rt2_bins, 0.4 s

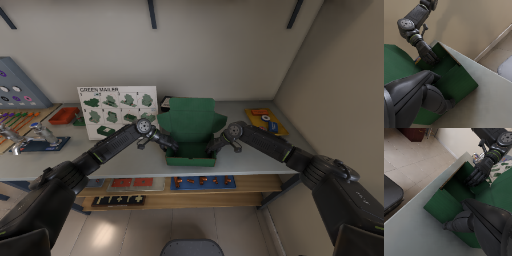R 512 -122 17, 0 -12 -99, 7 99 -12, 8, tips 13 42 104, 17 61 104, 4 64 104, -10 61 102, -23 63 91. L 522 121 31, 1 -2 -100, 1 100 -2, 25, tips 13 -34 103, 18 -71 106, 4 -72 105, -10 -72 102, -23 -73 92. Base. Head 0 45. Camera 133 2 594, 71 0 -71, 0 -100 0

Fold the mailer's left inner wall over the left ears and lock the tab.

0 128 129 128 129 128 128 255 128 128 128 128 128 128 128 128 128 128 128 128 128 128 128 128 129 127 134 128 128 242 126 135 135 128 125 129 128 127 129 128 131 127 128 129 128 128 128 128 128 128
